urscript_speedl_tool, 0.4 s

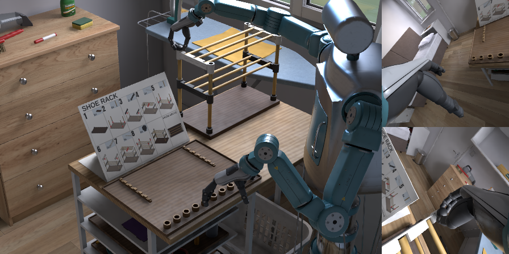R -43 1012 2283, -1 100 0, -94 -1 35, 19, tips 16 30 124, 23 65 125, 6 63 123. L 107 1128 1430, 0 100 0, 100 0 1, 96, tips 15 12 123, 21 -106 124, 4 -106 125. Base. Camera 1362, 0 52 85, 100 0 0

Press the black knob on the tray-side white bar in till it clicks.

speedl(in_tool([0.001, 0.000, -0.009, 0.00, 0.00, 0.00]), a=5) # right
rq_move(188) # right
set_thumb([-0.001, -0.019, 0.002]) # right
set_index([0.000, 0.013, 0.000]) # right
set_middle([0.000, 0.011, 0.001]) # right
speedl(in_tool([0.000, 0.000, 0.000, 0.00, 0.00, 0.00]), a=5) # left
rq_move(0) # left
set_thumb([0.000, 0.000, 0.000]) # left
set_index([0.000, 0.000, 0.000]) # left
set_middle([0.000, 0.000, 0.000]) # left
set_base([0.000, 0.000, 0.000])
